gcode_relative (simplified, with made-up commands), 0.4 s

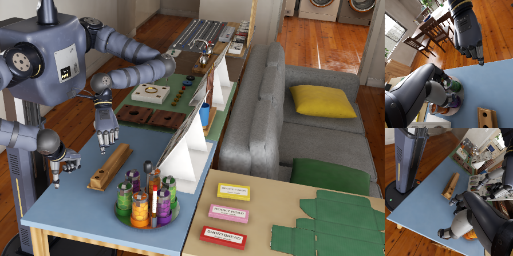R 280 -282 173, 0 0 -100, -15 99 0, 49, tips 15 2 124, 15 90 125, 7 44 75, -10 41 66, -21 39 59. L 340 -139 224, 0 0 -100, -62 78 0, 18, tips 15 -24 125, 15 -69 126, 6 -44 74, -10 -40 66, -22 -39 59. Base. Camera 1057 -1274 1034, -29 83 -48, 93 36 7

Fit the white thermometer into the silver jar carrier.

M2
